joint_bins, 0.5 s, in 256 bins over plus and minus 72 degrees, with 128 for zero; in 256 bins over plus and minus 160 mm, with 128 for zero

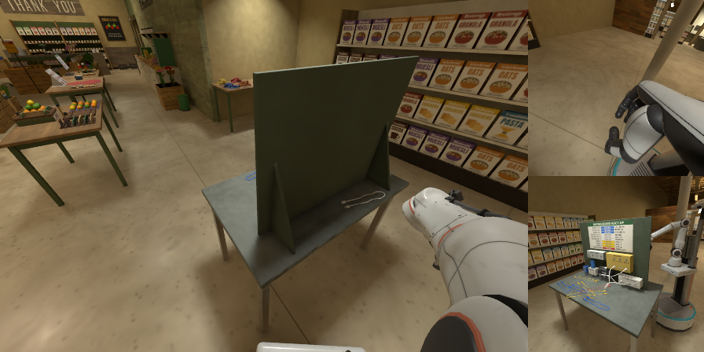R joints 35 -14 133 -68 74 116, 300 -361 1043, 23 -27 -93, -78 -62 -1, 11, tips 25 44 154, 25 90 156, 9 62 105, -14 57 93, -30 55 84. Torso joints 502. Base. Camera 27 159 1584, 81 3 -59, 4 -100 0

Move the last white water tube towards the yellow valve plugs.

128 128 128 128 128 128 19 128 128 128 128 128 128 128 128 128 128 128 128 128 128 128 128 156 51 139
